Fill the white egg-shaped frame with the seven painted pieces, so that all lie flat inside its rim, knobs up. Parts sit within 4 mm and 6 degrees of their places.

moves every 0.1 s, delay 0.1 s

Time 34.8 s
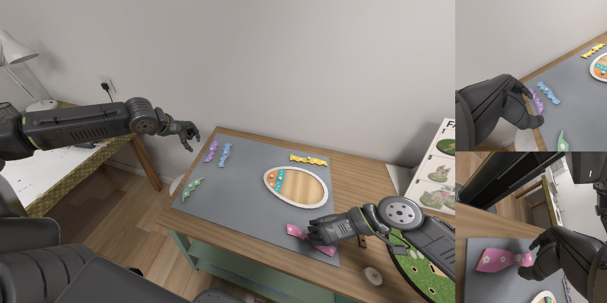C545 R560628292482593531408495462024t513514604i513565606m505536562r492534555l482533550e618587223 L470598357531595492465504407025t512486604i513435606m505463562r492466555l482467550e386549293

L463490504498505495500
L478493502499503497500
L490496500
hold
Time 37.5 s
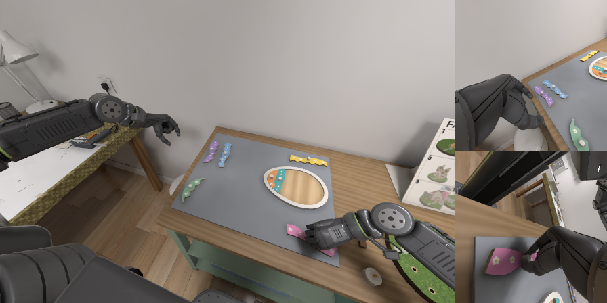C545 R560634292483593531407495463004t512526605i513549606m505536562r492534555l482533550e618587222 L453593360539591487459505409025t512486604i513435606m505463562r492466555l482467550e381553284

Rt501503499i501495498
Rm500500499r500500499l501500499
Rm500500498
Rr500500498
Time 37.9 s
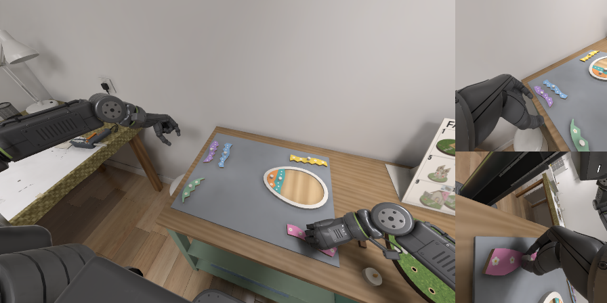C545 R560634292483593531407495463004t512526605i514548606m505537561r492534555l482533549e618587222 L453593360539591487459505409025t512486604i513435606m505463562r492466555l482467550e381553284

L501499498
hold
hold
R500495499
R500490499
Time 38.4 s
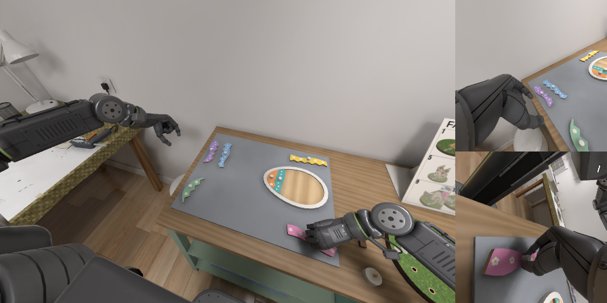C545 R560634292483593531407495463004t512526605i514547606m505537561r492534553l482533549e618587222 L453593360539591487459505409025t512486604i513435606m505463562r492466555l482467550e381553284

R500480499500502500500
R500473501500506500500
R498468508501515500500
R497469518501523500500
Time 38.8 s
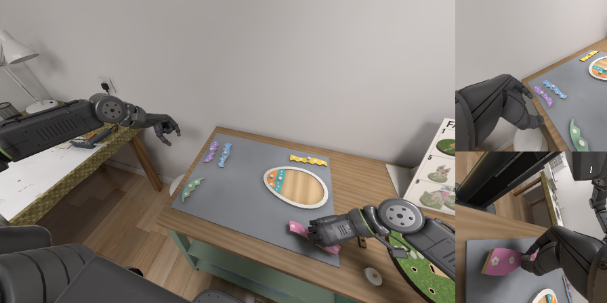C545 R560627292484593532406496467004t513525605i514547606m505536560r492534553l482533549e619585222 L453593360539591487459505409025t512486604i513435606m505463562r492466555l482467550e381553284

R496476528501529500500
R495486536500531500500
R494494541500532500500
R494499543501532500500
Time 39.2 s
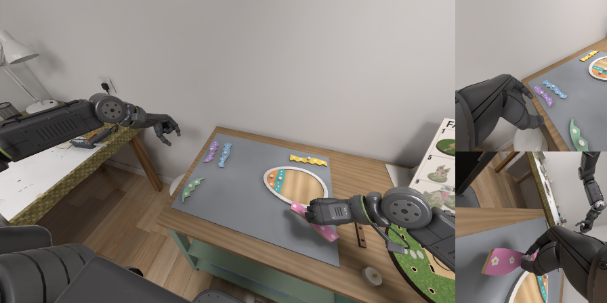C545 R559619303497593536400496500004t513525605i514547606m505536560r492534553l482533549e619583224 L453593360539591487459505409025t512486604i513435606m505463562r492466555l482467550e381553285

R494502543501532500500
R495503543501532500500
R494503543501532500500
R494503543501532499500
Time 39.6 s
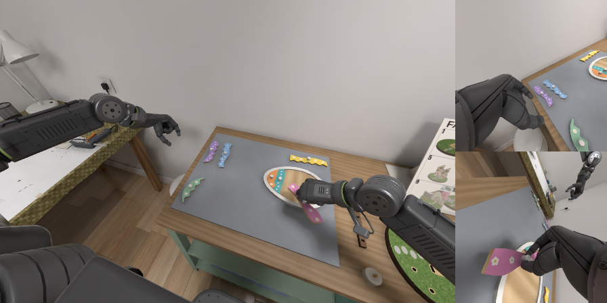C545 R558620318510594534407497538004t513525605i514547606m505536560r492534553l482533549e615588233 L453593360539591487459505409025t512486604i513435606m505463562r492466555l482467550e381553284

R494504544501532499500
R495505544501532499500
R495505541501531499500
R496506537501528499500
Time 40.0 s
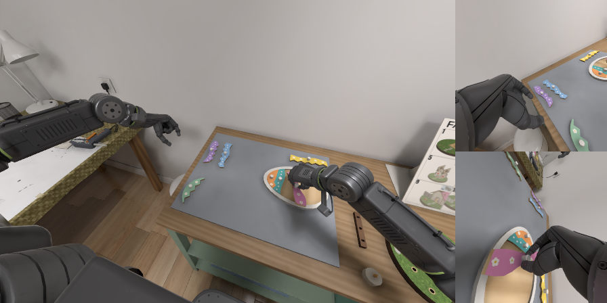C545 R557622333523593527428497570004t513525605i514547606m505536560r492534553l482533549e607594245 L453593360539591487459505409025t512486604i513435606m505463562r492466555l482467550e381553284

R497506529501522499500
R498505519501515499500
R499503509501509499500
hold
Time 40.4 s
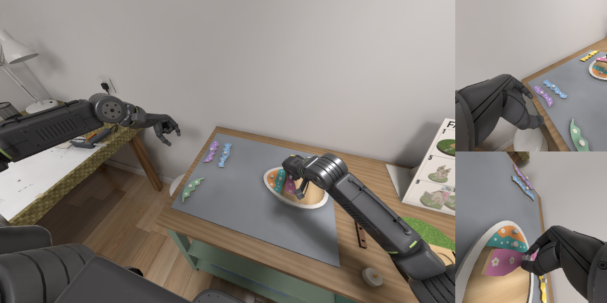C545 R556623343529593521448497585004t513525605i514547606m505536560r492534553l482533549e598598254 L453593360539591487459505409025t512486604i513435606m505463562r492466555l482467550e381553284

R500501500
hold
hold
hold
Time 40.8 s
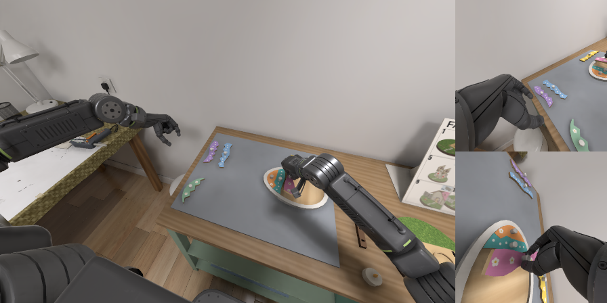C545 R556624344530593521450497586004t513525605i514547606m505536560r492534553l482533549e597598255 L453593360539591487459505409025t512486604i513435606m505463562r492466555l482467550e381553284

hold
R503508498500501498500
R505517498501502496500
R504521498501502496500
R502519499
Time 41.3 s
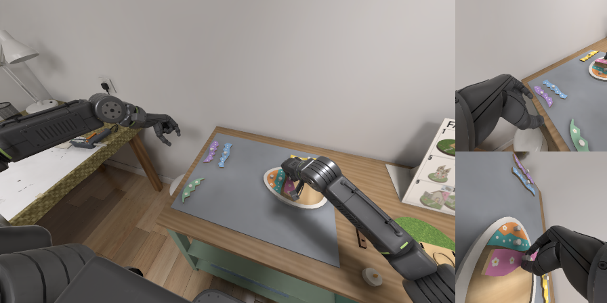C545 R556626343533592521450498587004t513525605i514547606m505536560r492534553l482533549e597599254 L453593360539591487459505409025t512486604i513435606m505463562r492466555l482467550e381553284

R498514499
R495508500
R493503501
R494501501
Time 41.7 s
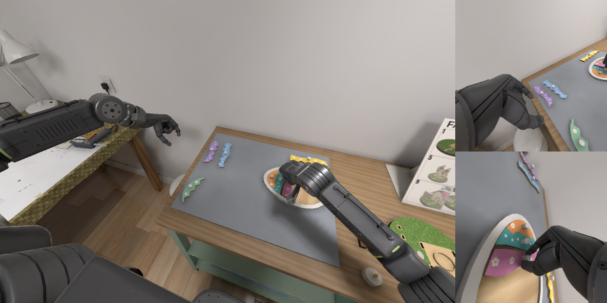C545 R556632344535591521451498587004t513525605i514547606m505536560r492534553l482533549e595601254 L453593360539591487459505409025t512486604i513435606m505463562r492466555l482467550e381553284

R496500501
hold
hold
hold
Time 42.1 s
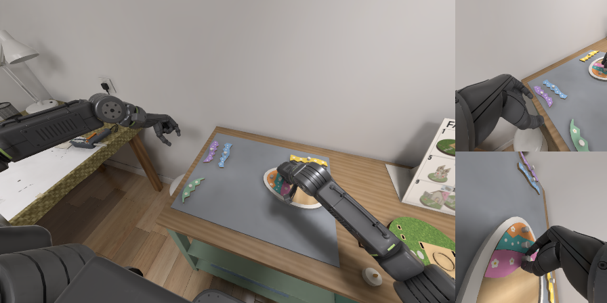C545 R554632344535591521451498587005t512524605i514547606m505536560r492534553l482533549e594602255 L453593360539591487459505409025t512486604i513435606m505463562r492466555l482467550e381553284

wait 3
Rt500502500i500499500
Rt501500500i500499500
R500500499500500501500t500499500i500501500
R500498499t500498500i500502500
R501490499t500498500i500503500
R498479498500497500500t500497500i499504500e505490506
R484470497500488500500t500493500i499511500m500500501r500500501e506485510
R468468495500478500500t500489500i499516500l500500501
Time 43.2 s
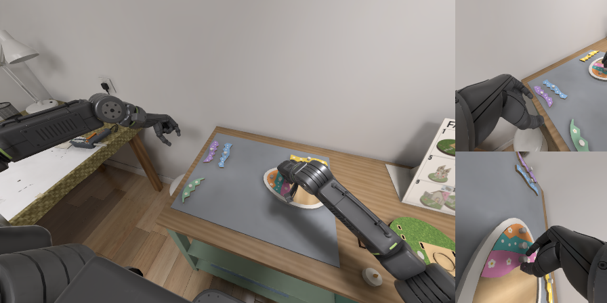C545 R554629344534592521451498587008t512521605i514549605m505536560r492534553l482533549e594601255 L453593360539591487459505409025t512486604i513435606m505463562r492466555l482467550e381553284

R452477494501471500500t501492500m500500501r500500501
R443488493501468500500t501497500m500500501r500500501
R438498493501468500500
R436501493501468501500t500501500
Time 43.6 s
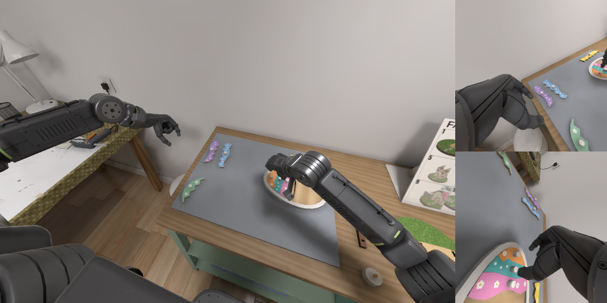C545 R540621343527591531427498568025t513512605i513564605m505536562r492533555l482533550e594597260 L453593360539591487459505409025t512486604i513435606m505463562r492466555l482467550e381553284

R436503493500467501500
R436503493500467501500
R436503494501467501500
R435503494501467502500
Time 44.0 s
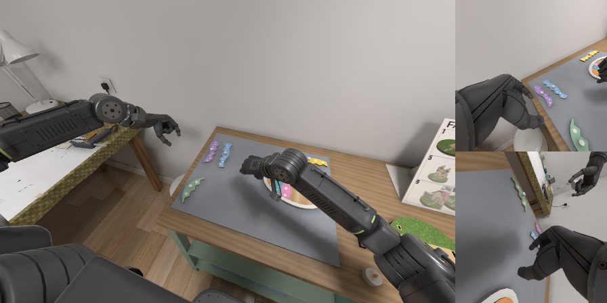C545 R517622342513591539406498535025t513513605i513565605m505536562r492533555l482533550e586595268 L453593360539591487459505409025t512486604i513435606m505463562r492466555l482467550e381553284

R435503494501467502500
R436503494501468501500
R436503494501468501500
R436504493500468501500e449483524
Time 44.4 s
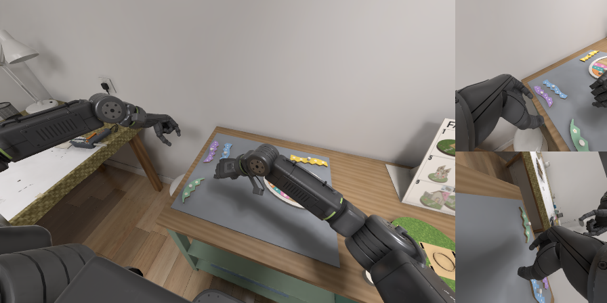C545 R497623340498591541400497502025t513513605i513565605m505536562r492533555l482533550e573593276 L453593360539591487459505409025t512486604i513435606m505463562r492466555l482467550e381553284

R439505494500469502500e448475524
R446506495500472502500e448471521
R459507496501478501500e455476514
R473507497501485501500e466483508
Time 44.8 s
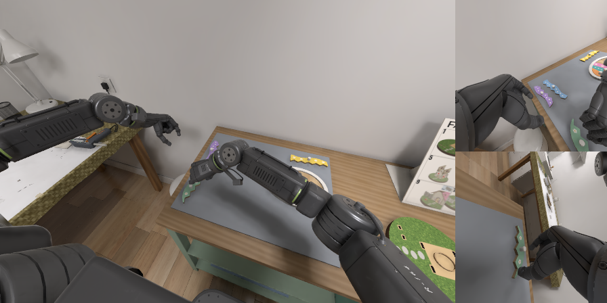C545 R472626338480591536408496460025t513513605i513565605m505536562r492533555l482533550e556586284 L453593360539591487459505409025t512486604i513435606m505463562r492466555l482467550e381553284

R486504498501492501500
hold
L501499499
hold
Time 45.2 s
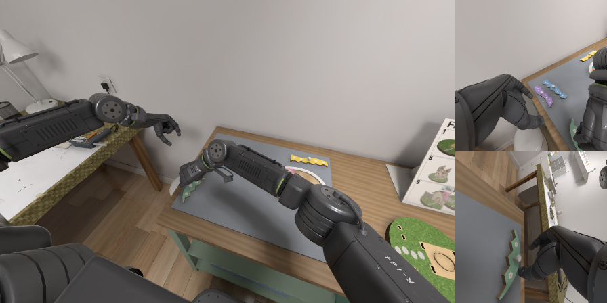C545 R465628338474591534415495448025t513513605i513565605m505536562r492533555l482533550e547582286 L453593359539591487459505409025t512486604i513435606m505463562r492466555l482467550e382553284

hold
R501500498
hold
hold
R501499499
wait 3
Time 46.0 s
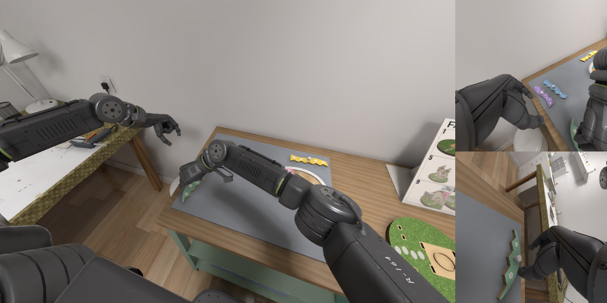C545 R465628338474591534415495448025t513513605i513565605m505536562r492533555l482533550e547582286 L453593360539591487459505409025t512486604i513435606m505463562r492466555l482467550e381553284

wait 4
R500505499t500506500i500495500e497498500
R500511499e496498500
R500513499t500506500i500494500
R501512498t500506500i500494500
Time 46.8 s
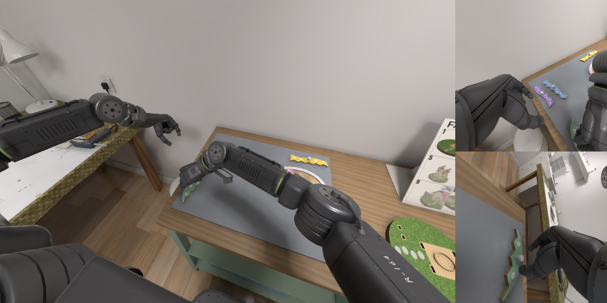C545 R464630338474590534415495448018t513518605i513561606m505536562r492533555l482533550e547581286 L453593360539591487459505409025t512486604i513435606m505463562r492466555l482467550e381553284

R501507498500501500500t500506500i500494500
R501504498t500506500i500494500
Rt500505500i501494500
Rt500506500i501494500
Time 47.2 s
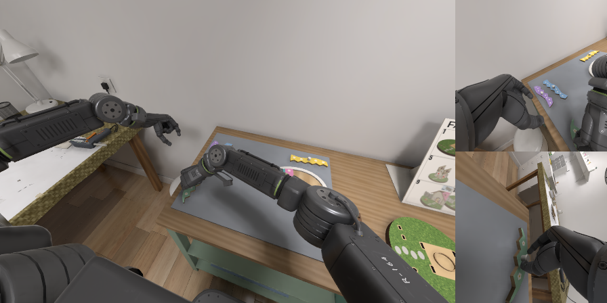C545 R465633338475591534414495449009t513524605i513555606m505536562r492533555l482533550e546582286 L453593360539591487459505409025t512486604i513435606m505463562r492466555l482467550e381553284

Rt500506500i501494500
R500499499t500503499
Rt500503499i500497499m500500499
Rr500501499l500500499
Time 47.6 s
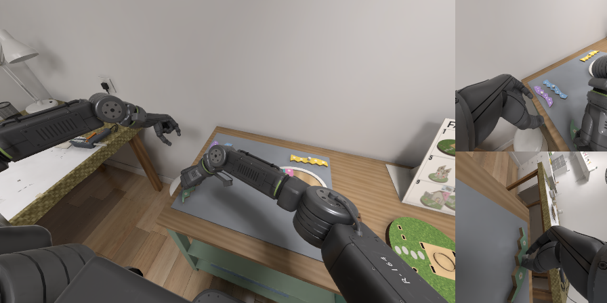C545 R465633338475591534414495449002t513528605i514550606m505536562r492533555l482533550e546582286 L453593360539591487459505409025t512486604i513435606m505463562r492466555l482467550e381553284

Rt500503499m500500498
Rr500500499
hold
hold
R501495498
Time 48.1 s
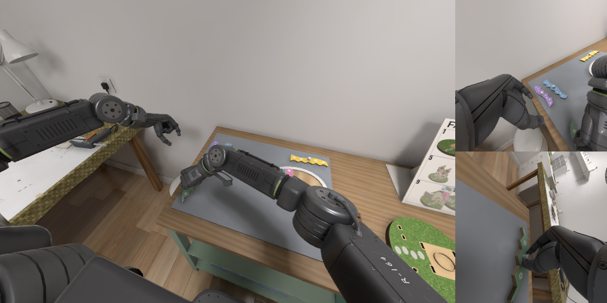C545 R464633338475591534414495449003t513528605i513550606m505537560r492534554l482533549e546582286 L453593360539591487459505409025t512486604i513435606m505463562r492466555l482467550e381553284

R501489498
R501479498500503500500
R503470499500507500500
R512464499500517499500
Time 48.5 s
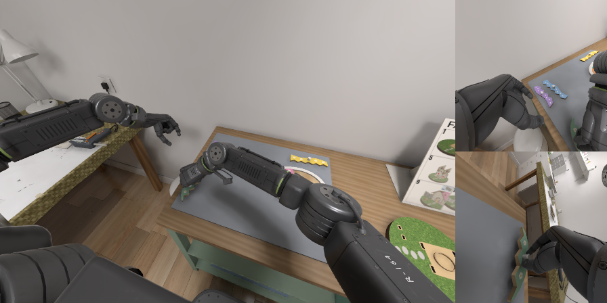C545 R465629338476591534413495451003t513528605i513550606m505537560r492534554l482533549e548581286 L453593360539591487459505409025t512486604i513435606m505463562r492466555l482467550e381553284

R522463498500527499500e544470506
R535472496500533500500e553467503
R543483495500535501500e553471498
R548493495500535501500e548482493
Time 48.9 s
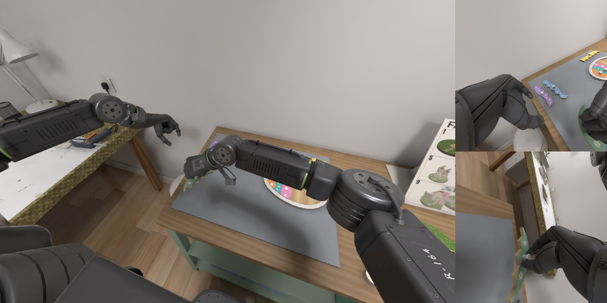C545 R473618338489591541402497480003t513528605i513550606m505537560r492534554l482533549e561572288 L453593360539591487459505409025t512486604i513435606m505463562r492466555l482467550e381553284

R550498496500536501500
R550500497500536501500
R550502498500537501500
R551502498500537500500
